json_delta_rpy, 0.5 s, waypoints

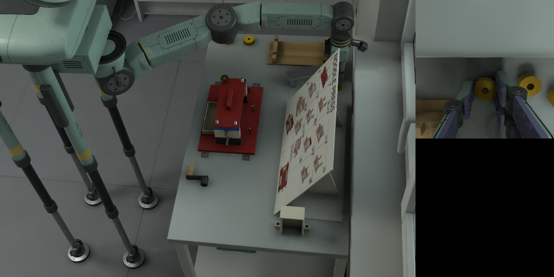R 898 226 22, 0 0 -100, -1 -100 0, 25. Base. Camera 840 -1179 1560, -17 57 -80, 98 15 -11

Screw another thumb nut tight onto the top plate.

{"arm": {"position": {"x": -9.3, "y": -4.2, "z": 57.4}, "rotation": {"roll": 0.1, "pitch": 0.0, "yaw": 3.1}, "grip": 0.13}, "base": {"forward": -0.1, "left": 0.2, "turn_left": 0.0}}
